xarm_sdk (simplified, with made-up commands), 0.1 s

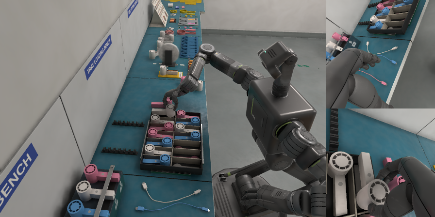R 485 -273 886, 3 4 -100, 71 -71 0, 42, tips 16 16 124, 24 74 125, 6 74 125, -10 43 56, -22 42 51. L 276 440 1030, 0 0 -100, -62 78 0, 96, tips 15 12 123, 21 -106 124, 4 -106 125, -13 -107 122, -28 -104 102. Base. Camera 633 759 1736, -8 -77 -64, -100 10 0
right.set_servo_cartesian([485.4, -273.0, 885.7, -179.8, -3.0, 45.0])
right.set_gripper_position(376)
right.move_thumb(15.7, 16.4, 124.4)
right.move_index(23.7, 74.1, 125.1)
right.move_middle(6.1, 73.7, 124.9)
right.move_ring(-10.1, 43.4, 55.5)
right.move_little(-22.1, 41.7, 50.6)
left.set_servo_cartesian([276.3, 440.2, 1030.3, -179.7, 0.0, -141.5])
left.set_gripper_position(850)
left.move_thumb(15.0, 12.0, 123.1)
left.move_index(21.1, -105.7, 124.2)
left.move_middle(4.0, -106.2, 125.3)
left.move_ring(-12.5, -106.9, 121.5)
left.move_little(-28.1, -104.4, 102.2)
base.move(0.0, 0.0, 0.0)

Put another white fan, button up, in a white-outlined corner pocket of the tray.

right.set_servo_cartesian([484.9, -273.3, 862.2, -179.9, -3.0, 45.0])
right.set_gripper_position(248)
right.move_thumb(17.3, 42.3, 118.7)
right.move_index(22.3, 60.2, 122.1)
right.move_middle(6.0, 61.0, 120.9)
right.move_ring(-10.4, 42.8, 55.6)
right.move_little(-21.6, 41.7, 51.0)
left.set_servo_cartesian([276.4, 440.3, 1030.2, -179.7, 0.0, -141.5])
base.move(0.1, -0.2, 0.0)
